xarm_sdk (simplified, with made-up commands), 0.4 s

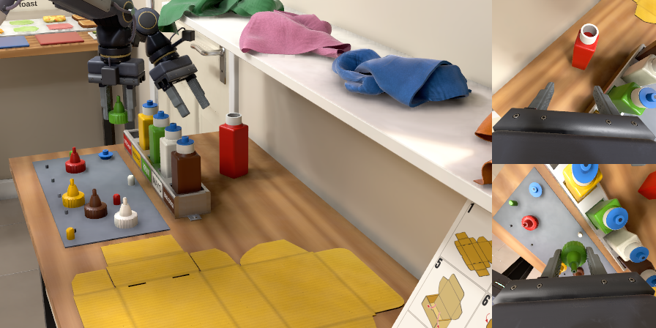R 495 28 164, 0 0 -100, 83 -56 0, 44. L 690 104 135, 35 -50 -80, -80 -60 2, 72. Base. Camera 161 -1517 678, 35 86 -37, 93 -38 0
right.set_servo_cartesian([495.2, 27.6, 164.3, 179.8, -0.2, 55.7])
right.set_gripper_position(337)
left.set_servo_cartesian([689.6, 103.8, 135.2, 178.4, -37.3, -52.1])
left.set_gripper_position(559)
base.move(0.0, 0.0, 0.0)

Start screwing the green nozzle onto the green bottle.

right.set_servo_cartesian([575.9, 28.9, 183.7, 179.7, 0.1, 87.4])
right.set_gripper_position(263)
left.set_servo_cartesian([719.1, 50.7, 115.1, 179.4, -45.8, -65.7])
base.move(-0.2, 0.1, 0.0)
